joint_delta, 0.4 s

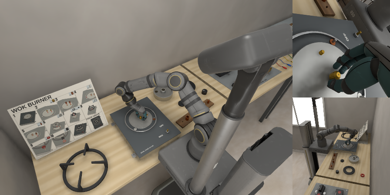R joints 6 56 46 77 -30 99 -163, 420 134 66, 0 1 -100, -90 -44 0, 20, tips 13 23 105, 21 55 106, 5 56 105. Torso joints 572. Base. Camera -193 494 938, 59 -39 -71, -55 -83 -1

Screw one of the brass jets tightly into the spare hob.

R495502497497498499508480t500507500i499491500m500492500 B500500500
